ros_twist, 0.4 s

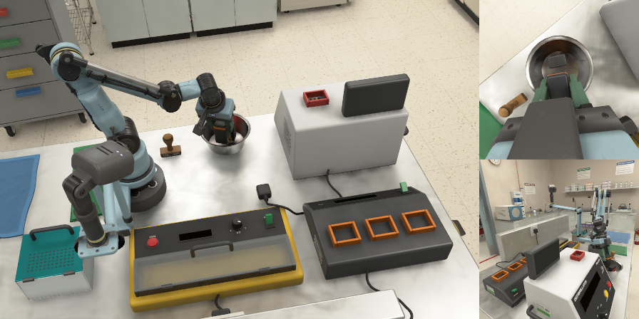R 260 114 98, 15 33 -93, 91 -42 0, 41. Camera 187 -944 1046, 8 69 -72, 99 -16 -5

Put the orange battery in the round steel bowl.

twist: {linear: {x: 0.006, y: 0.013, z: -0.077}, angular: {x: 0.00, y: 0.00, z: 0.04}}
gripper: {position: 0.001}
